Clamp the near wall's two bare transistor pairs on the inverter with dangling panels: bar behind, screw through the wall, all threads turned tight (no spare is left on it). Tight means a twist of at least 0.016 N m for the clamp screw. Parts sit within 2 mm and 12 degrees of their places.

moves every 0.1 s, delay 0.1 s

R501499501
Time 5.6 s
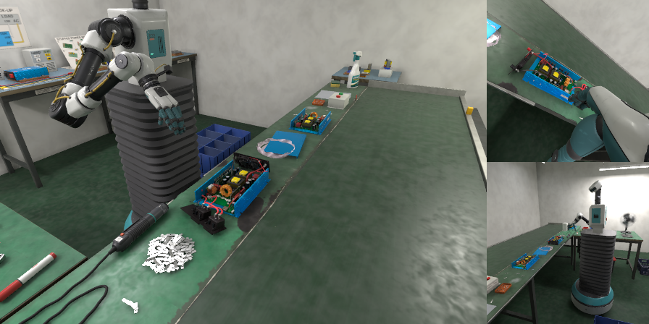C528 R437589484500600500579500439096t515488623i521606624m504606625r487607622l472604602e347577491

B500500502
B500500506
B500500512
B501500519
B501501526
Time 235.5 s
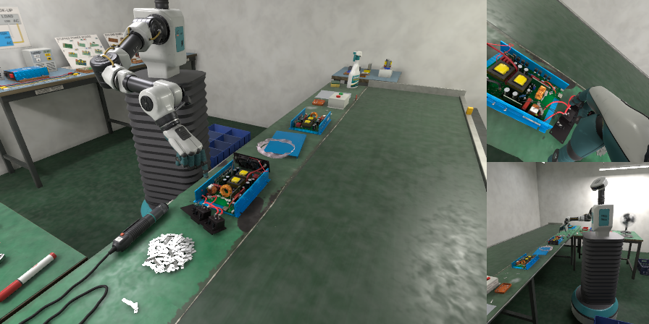C528 R461605437495600507585508449065t515492624i515601625m506544574r490540566l478539559e386545502

R499498488494491495500
R498497493495494497500
R499497498
hold
hold
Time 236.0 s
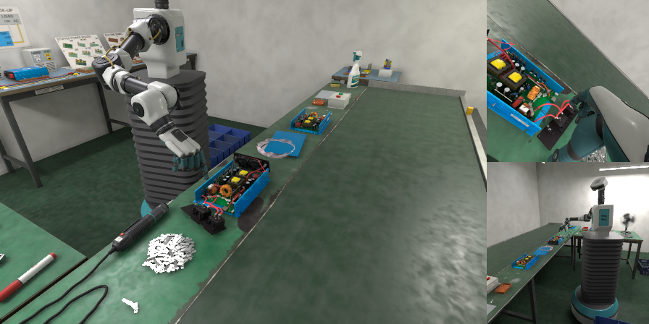C528 R461605432500600500591500458065t515492624i515601625m506544574r490540566l478539559e387545502

hold
hold
hold
R498498503
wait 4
Ri501501500m500500504r500499501
Rt500498500i503503500m499501520r500497512l501499504
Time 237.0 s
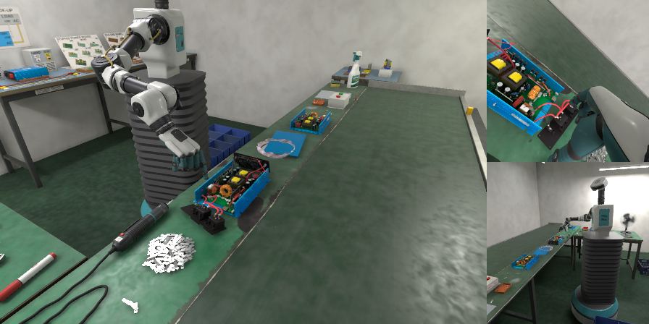C528 R461605432500600500591500458065t515492624i515601625m506544574r490540566l478539559e387545502

Rt500497499i505504499m498522541r498511540l501501526
Rt500496499i505503499m498555543r496541553l497524546
Rm499552526r497566537l492559538
Rm500536508r500547514l493561514
Rm500516500r501522500l497534496
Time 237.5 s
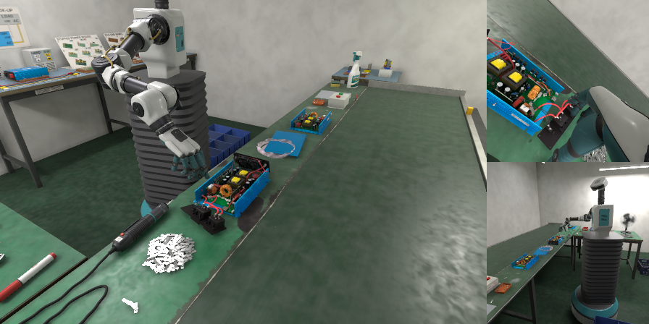C528 R461605432500600500591500458093t515488623i521602625m504590625r487579623l475565609e387545502

Rr500510498l500514494
hold
B498497500
B495491499
R498498502 B492485498
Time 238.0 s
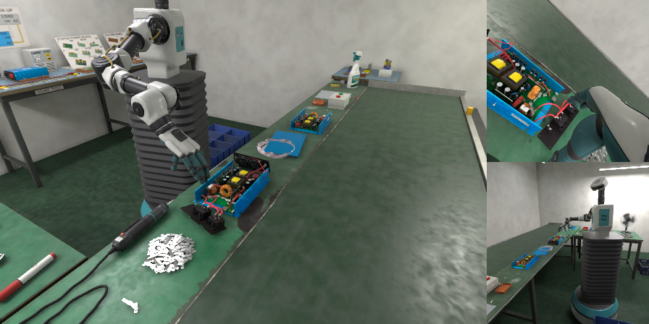C528 R461605432500600500591500458096t515488623i521602626m504606625r487606621l473602603e386545502

B488479498
B485474498
B483470497
B482468497
B482468497
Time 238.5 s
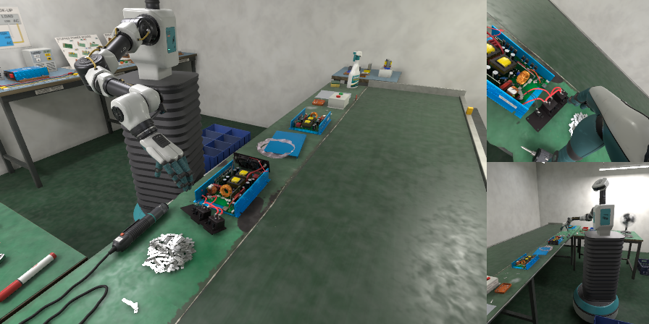C528 R449605421500600500590500457096t515488623i521602626m504606625r487606621l473603603e375545492

B482468497
B483470497
B484472497
B487475497
B489480498
